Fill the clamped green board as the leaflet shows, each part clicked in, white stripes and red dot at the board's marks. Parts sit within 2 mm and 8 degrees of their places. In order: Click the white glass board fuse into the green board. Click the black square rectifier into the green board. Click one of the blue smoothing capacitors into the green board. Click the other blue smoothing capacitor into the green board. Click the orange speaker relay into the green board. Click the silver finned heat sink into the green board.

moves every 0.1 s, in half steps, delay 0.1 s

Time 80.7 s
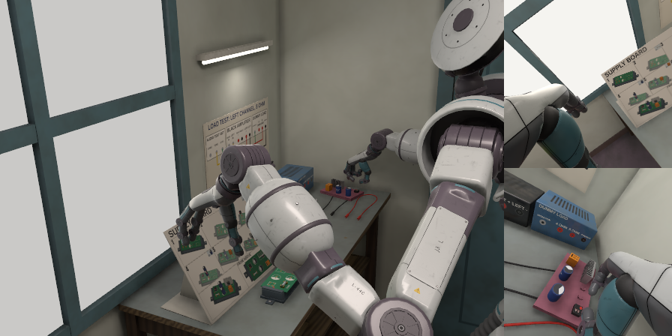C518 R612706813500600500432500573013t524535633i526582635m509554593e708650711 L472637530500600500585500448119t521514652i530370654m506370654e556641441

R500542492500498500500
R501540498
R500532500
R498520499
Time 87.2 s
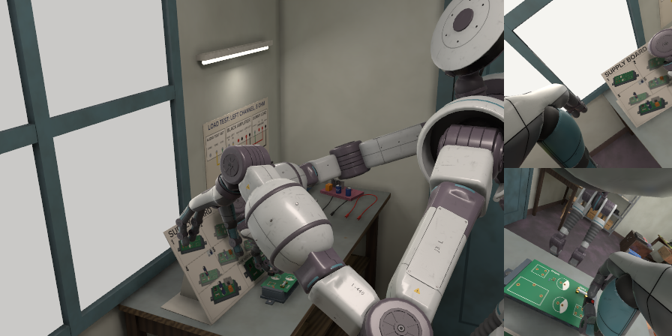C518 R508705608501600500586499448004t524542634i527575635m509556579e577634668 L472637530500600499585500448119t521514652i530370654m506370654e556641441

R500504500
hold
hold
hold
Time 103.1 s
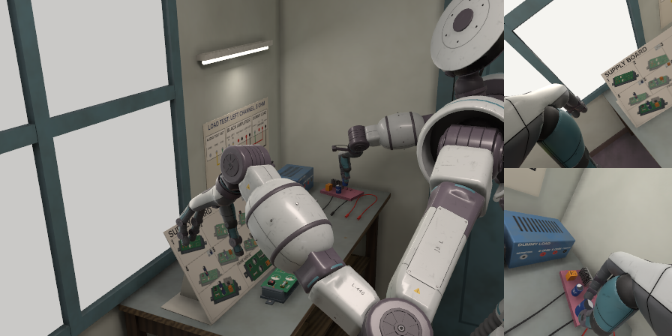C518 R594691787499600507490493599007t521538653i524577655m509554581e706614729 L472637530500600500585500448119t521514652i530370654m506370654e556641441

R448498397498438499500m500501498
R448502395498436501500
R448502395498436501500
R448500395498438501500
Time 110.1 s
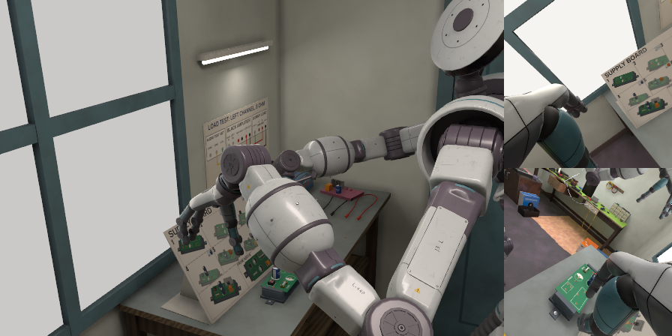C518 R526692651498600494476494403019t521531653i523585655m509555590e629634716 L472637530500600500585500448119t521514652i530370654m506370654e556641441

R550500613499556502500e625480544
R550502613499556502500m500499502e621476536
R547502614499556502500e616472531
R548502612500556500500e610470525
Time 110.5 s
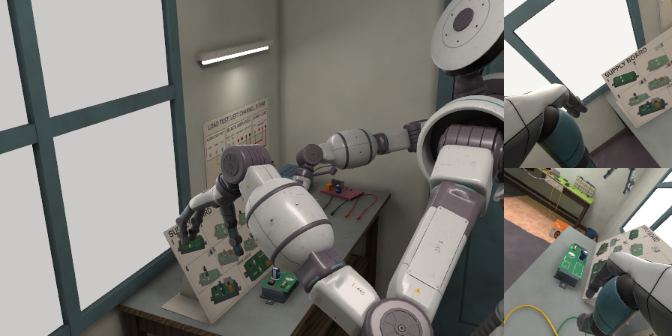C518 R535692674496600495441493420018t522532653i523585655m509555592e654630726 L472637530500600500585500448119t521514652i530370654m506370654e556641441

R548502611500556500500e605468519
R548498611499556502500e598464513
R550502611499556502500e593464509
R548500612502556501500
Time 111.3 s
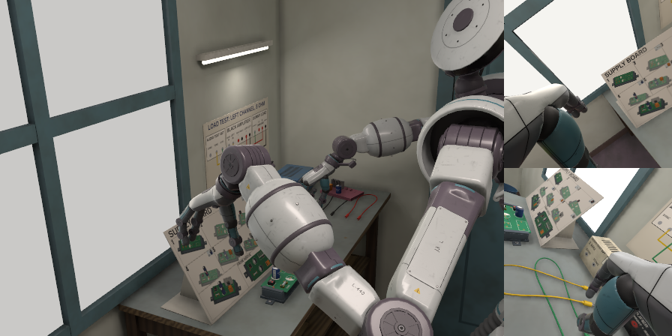C518 R554692719493600498401493485018t522532653i523585655m509554593e691617731 L472637530500600500585500448119t521514652i530370654m506370654e556641441

R548502612502556501500
R548502612502556501500e543476496
R548500611502556501500
R548500612502556501500
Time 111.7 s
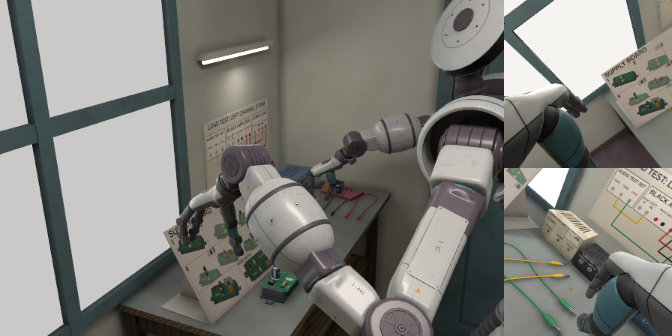C518 R564692744493600501404493528018t522532653i523585655m509554593e703611730 L472637530500600500585500448119t521514652i530370654m506370654e556641441

R548502611501558498500
R548502612502558499500
R546502612502558499500
R546502612502556499500e500500500
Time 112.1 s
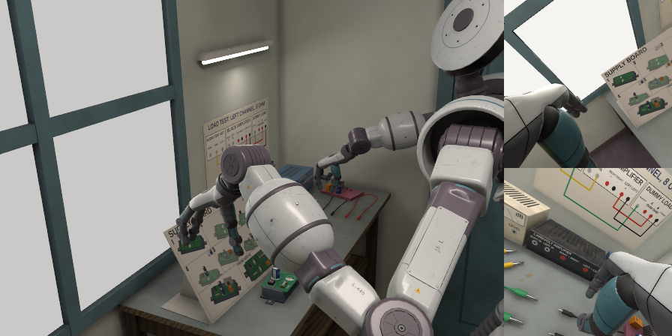C518 R573692766494600503423493563018t522532653i523585655m509554593e707611729 L472637530500600500585500448119t521514652i530370654m506370654e556641441

R546502612502556499500e491502502
R546502610502556499500
R546504610502556499500
R546508610502554499500
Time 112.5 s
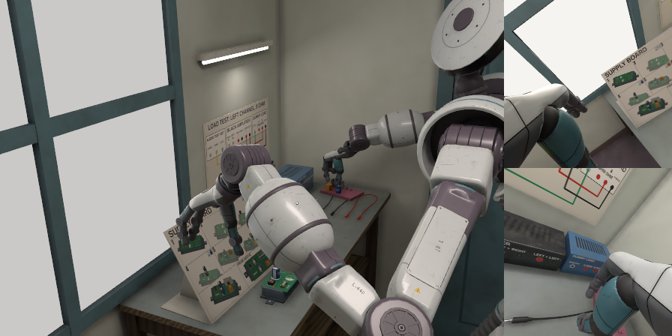C518 R581692786495600505448493585018t522532653i523585655m509554593e705611729 L472637530500600500585500448119t521514652i530370654m506370654e556641441

R545516607501544498500
R540526596501532496500
R529540569503518497500e474518503
R516550538
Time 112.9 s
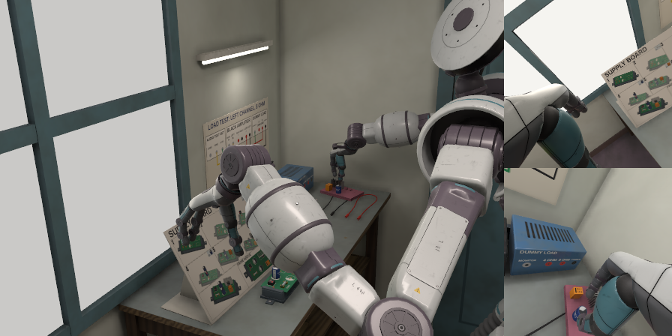C518 R590695807497600506473494596018t522532653i523585655m509554593e700615730 L472637530500600500585500448119t521514652i530370654m506370654e556641441

R506538514
hold
R500500500
hold
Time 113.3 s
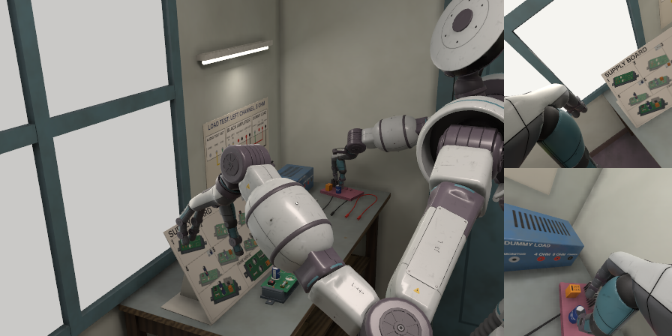C518 R591701810498600507474493596018t522532653i523585655m509554593e698618730 L472637530500600500585500448119t521514652i530370654m506370654e556641441

hold
R498520499498498499500
R498538499498496499500
R499546498
R498536499
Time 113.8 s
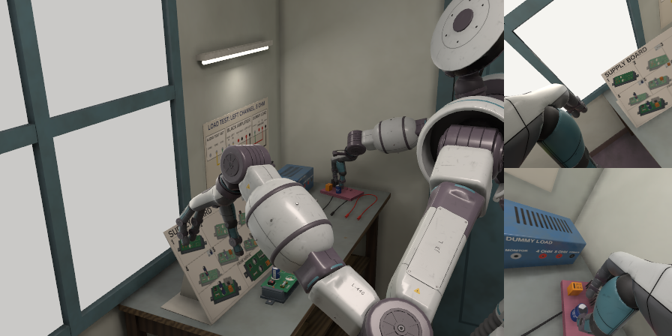C518 R591706810498600506473494596018t522532653i523585655m509554593e696620729 L472637530500600500585500448119t521514652i530370654m506370654e556641441

R500520500
hold
hold
hold
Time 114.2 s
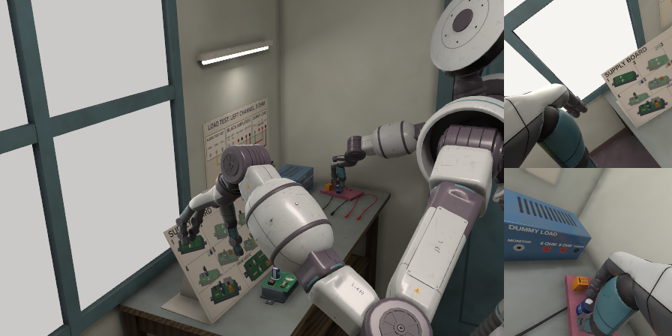C518 R591709810498600506473494596018t522532653i523585655m509554593e696621729 L472637530500600500585500448119t521514652i530370654m506370654e556641441

hold
Rt500503500i500497500
Rt500505500i500495500
Ri500495500
Rt500504500i501495500
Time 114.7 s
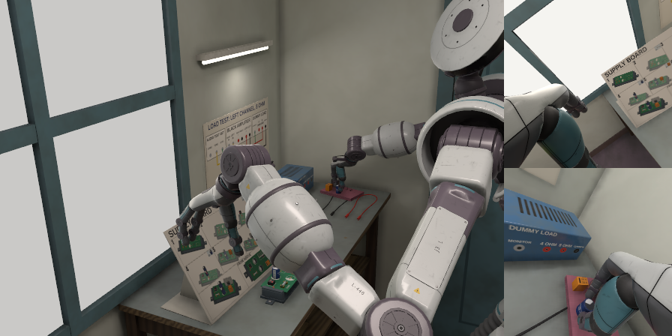C518 R591709810498600506473494596013t522535653i523582655m509554593e696621729 L472637530500600500585500448119t521514652i530370654m506370654e556641441

Rt500504500i501495500
Rt500499500i500499500
Rt500508498i501492498m500500499
Rt501517495i502484495m500499496
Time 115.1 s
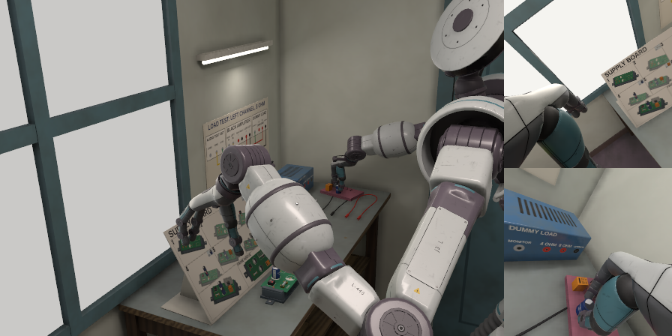C518 R591709810498600506473493596009t522537653i524578655m509554592e696621729 L472637530500600500585500448119t521514652i530370654m506370654e556641441

Rt502523492i503478492
Rt503522493m500500496
R500488500t503522493i504478492m500500496
R500466500m500500496
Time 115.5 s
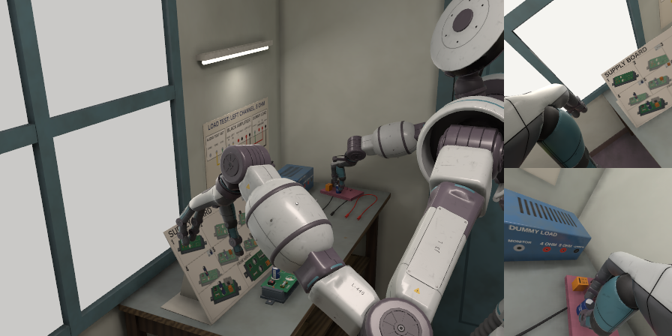C518 R591709810498600506473494596007t521539653i524577654m509554588e696621729 L472637530500600500585500448119t521514652i530370654m506370654e556641441

R499434496m500500496
R496410484500498500500
R485408458500492500500m500500496e528456504
R474428427500486500500e529460502
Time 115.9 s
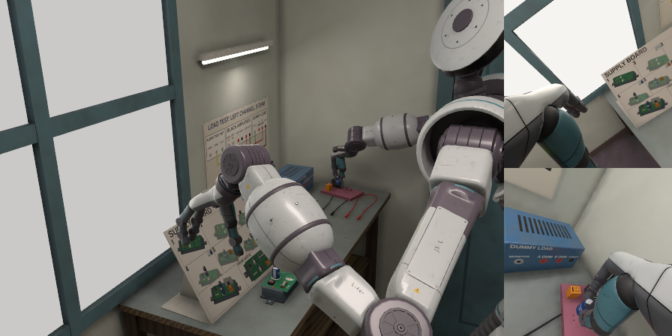C518 R590696808498600507472493596007t521538653i524577655m509554583e699617730 L472637530500600500585500448119t521514652i530370654m506370654e556641441

R464454404500478500500
R460480390499472498500t504523493m500501498
R457490387498468499500
R459498385498466499500
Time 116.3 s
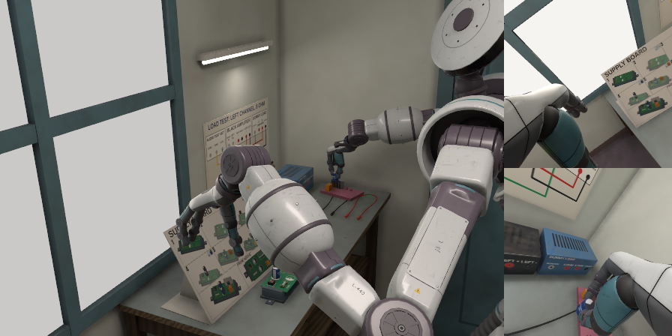C518 R583687789497600507457492590007t521539653i524577655m509555580e705611730 L472637530500600500585500448119t521514652i530370654m506370654e556641441

R460502384498466499500
R458502383498466499500e502496501
R457502385498466499500
R457500385498466499500
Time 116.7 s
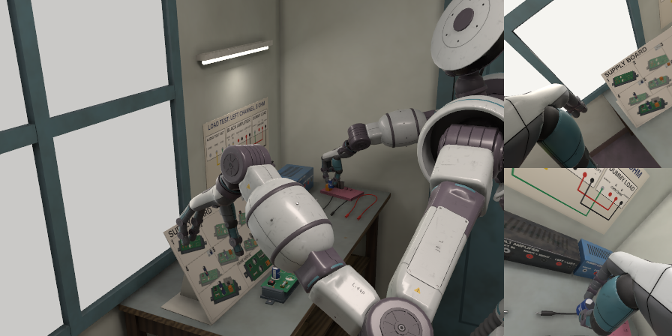C518 R576687765496600507438492578007t521539653i524577655m509555579e707610729 L472637530500600500585500448119t521514652i530370654m506370654e556641441

R457502385496466501500
R457502385496466501500t505522493m500501499
R457502385498466499500
R458502383498466499500e476516503
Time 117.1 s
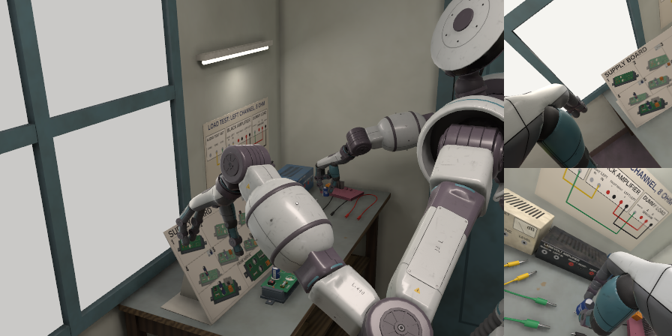C518 R568687742495600505421493561007t521539653i524577655m509556579e705612729 L472637530500600500585500448119t521514652i530370654m506370654e556641441

R457502385498466499500e472516504
R457500385498466499500e468520503
R457500385498466499500e462524501
R457500385498466501500
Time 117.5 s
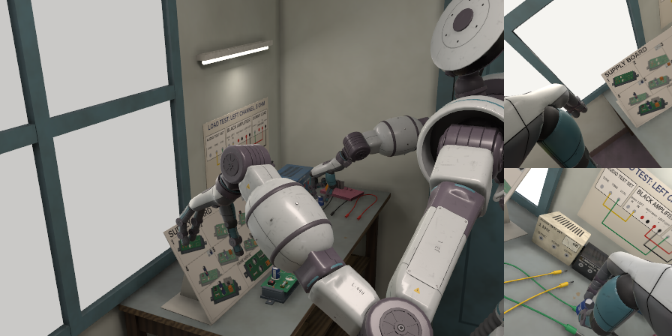C518 R559687716494600503408493539008t522539653i524577655m509556578e697617730 L472637530500600500585500448119t521514652i530370654m506370654e556641441

R459500385499466502500
R459500385500466500500
R457500385498466499500
R457500387498466499500e435528499
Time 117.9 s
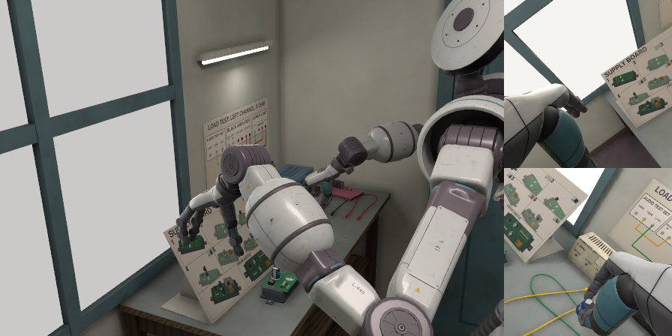C518 R551687693493600502402493516008t522539653i524577655m509556578e687624729 L472637530500600499585500448119t521514652i530370654m506370654e556641441

R457500385498466499500e432526498
R459498385500466500500e426526495
R457498385498466499500e424528490
R459500385498466499500t505523493e421528487
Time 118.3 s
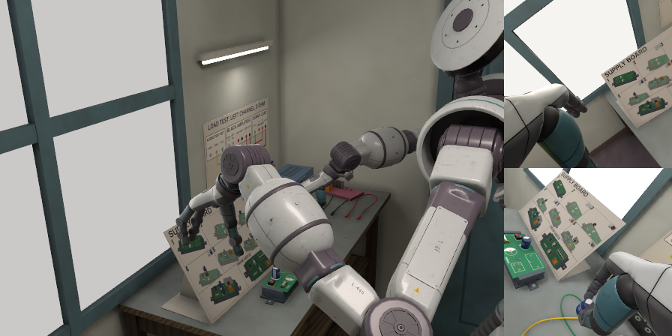C518 R544687673493600501400493495008t522538653i524577655m509556578e676628728 L472637530500600499585500448119t521514652i530370654m506370654e556641441

R457500385498468499500e417528483
R459500385500468500500e414526480
R457500385499466502500e409524477
R459500385500466500500e407522474
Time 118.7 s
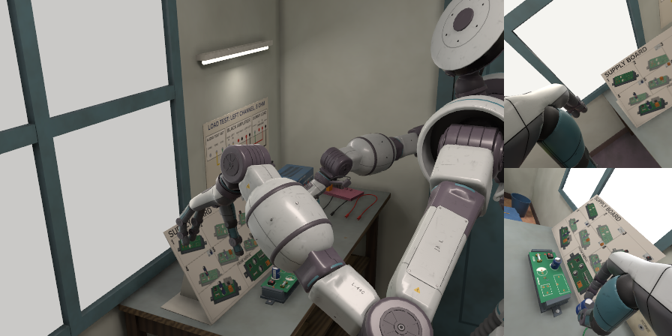C518 R536687650494600499404494473008t523539653i524577655m509556578e659634725 L472637530500600499585500448119t521514652i530370654m506370654e556641441

R459506385498468499500e405522467
R459510385498472499500e407524462
R465526395498478499500e421530457
R471544416499486502500e440538457
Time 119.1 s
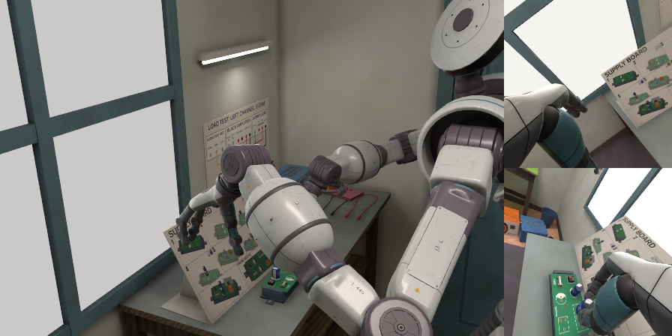C518 R528689627495600497412494453008t523539653i524577655m509556578e640638718 L472637530500600499585500448119t521514652i530370654m506370654e556641441

R481554446499494502500
R493556475
R499540496
hold
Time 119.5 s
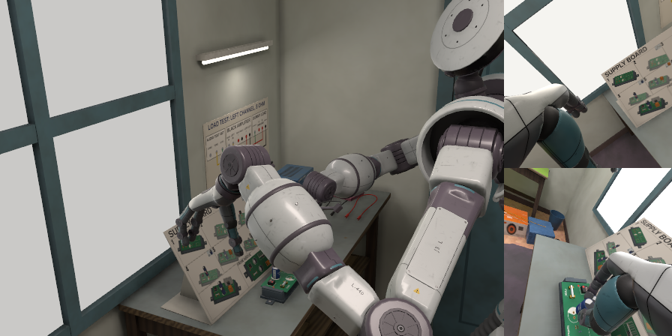C518 R524699617495600497414494449008t523539653i524577655m509556578e632645711 L472637530500600500585500448119t521514652i530370654m506370654e556641441

hold
R500500500
hold
hold
